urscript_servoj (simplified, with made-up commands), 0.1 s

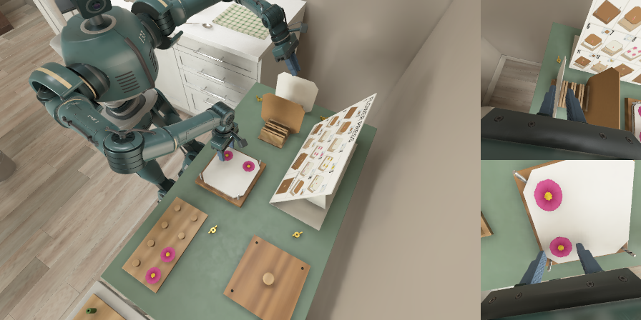R joints 96 15 -109 91 -85 72 -103, 452 -22 907, 0 0 -100, -5 -100 -1, 58. L joints 101 68 -97 102 76 -63 34, 561 352 1050, 57 -4 -82, -6 -100 0, 21. Torso joints 405. Base. Camera 739 -449 1680, -25 46 -85, 89 46 -1
right: servoj([1.6735, 0.2672, -1.9067, 1.5920, -1.4751, 1.2558, -1.8019])
right: rq_move(120)
left: servoj([1.7663, 1.1905, -1.6848, 1.7812, 1.3276, -1.1009, 0.5995])
left: rq_move(207)
set_torso([0.405])
set_base([0.000, 0.000, 0.0000])

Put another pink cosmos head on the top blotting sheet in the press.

right: servoj([1.7213, 0.3508, -1.8844, 1.6520, -1.4456, 1.2959, -1.8325])
left: servoj([1.7669, 1.1888, -1.6848, 1.7814, 1.3269, -1.1025, 0.6010])
set_base([0.000, 0.000, -0.0001])
